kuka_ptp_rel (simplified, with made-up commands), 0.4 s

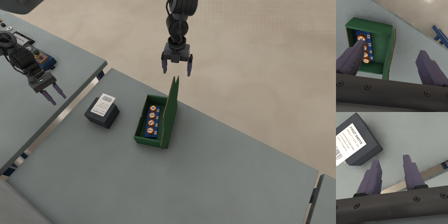R joints -49 37 -64 125 79 -25 -160, 51 -219 175, 51 -19 -84, -38 -92 -2, 40. L joints 67 29 -88 86 -69 -16 67, 491 103 229, 4 -16 -99, 96 27 0, 94. Torso joints 649. Base. Camera 771 -413 932, -28 40 -87, 89 46 -7

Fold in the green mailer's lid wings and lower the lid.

R: PTP_REL {A1 6.28, A2 0.00, A3 11.99, A4 7.35, A5 -5.06, A6 -21.90, A7 0.58}
L: PTP_REL {A1 -0.06, A2 0.07, A3 -0.02, A4 0.12, A5 0.01, A6 -0.04, A7 0.05}
